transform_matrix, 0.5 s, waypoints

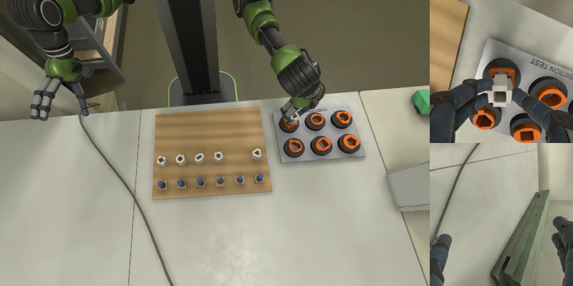R 460 -317 255, 82 -21 -53, 51 -13 85, 126, tips 0 -75 146, 12 74 147, -12 74 147. L 443 356 87, 2 -3 -100, -27 96 -4, 23, tips 0 20 145, 12 -18 146, -12 -21 146. Base. Camera 771 99 742, -36 -3 -93, 7 100 -6
right matrix: 0.249 0.509 0.824 0.460 0.969 -0.133 -0.210 -0.317 0.003 0.851 -0.526 0.255; gripper: 0.126; thumb: 0.000 -0.075 0.146; index: 0.012 0.074 0.147; middle: -0.012 0.074 0.147
left matrix: -0.961 -0.274 0.024 0.443 -0.275 0.961 -0.034 0.356 -0.014 -0.039 -0.999 0.087; gripper: 0.023; thumb: 0.000 0.020 0.145; index: 0.012 -0.018 0.146; middle: -0.012 -0.021 0.146
base: 0.000 0.000 0.000

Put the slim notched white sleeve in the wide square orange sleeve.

right matrix: 0.249 0.509 0.824 0.460 0.969 -0.134 -0.210 -0.317 0.003 0.850 -0.526 0.255
left matrix: -0.972 -0.235 0.033 0.442 -0.236 0.971 -0.034 0.356 -0.024 -0.041 -0.999 0.078; gripper: 0.008; thumb: 0.000 0.010 0.142; index: 0.012 -0.012 0.144; middle: -0.012 -0.009 0.143
